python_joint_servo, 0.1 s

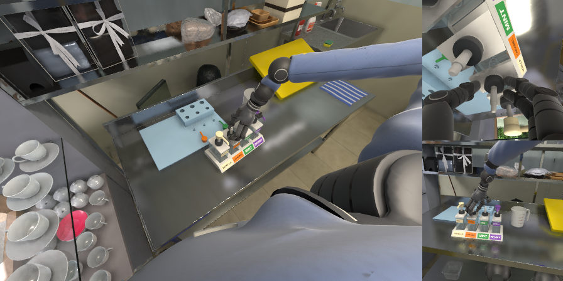R joints 102 76 -120 127 -51 2 -25, 569 -347 162, 12 39 -91, -95 30 1, 47, tips 0 -36 177, 15 33 177, -15 34 178. Torso joints 850. Head -24 53. Camera 122 -39 807, 55 -23 -80, -40 -92 0
arm.servo_j([1.780, 1.327, -2.103, 2.208, -0.892, 0.027, -0.445])
arm.gripper.move(0.047)
arm.move_thumb(0.000, -0.036, 0.177)
arm.move_index(0.015, 0.033, 0.177)
arm.move_middle(-0.015, 0.034, 0.178)
torso.move(0.850)
head.move(-0.411, 0.929)

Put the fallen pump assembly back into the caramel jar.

arm.servo_j([1.779, 1.327, -2.103, 2.209, -0.890, 0.026, -0.444])
arm.gripper.move(0.050)
arm.move_thumb(0.000, -0.037, 0.177)
arm.move_index(0.015, 0.039, 0.178)
head.move(-0.410, 0.928)
